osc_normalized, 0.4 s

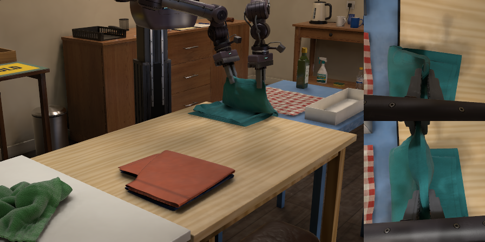R 486 78 141, 42 12 -90, 33 -94 3, 14. L 608 121 140, 8 0 -100, 32 -95 3, 9. Base. Camera 2062 -1056 582, -83 47 -30, 49 87 -1

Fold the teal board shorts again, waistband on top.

[0.049, -0.147, -0.171, 0.000, 0.000, 0.000, 0.82, 0.048, -0.147, -0.171, -0.002, -0.010, 0.000, 0.87, 0.000, 0.000, 0.000]
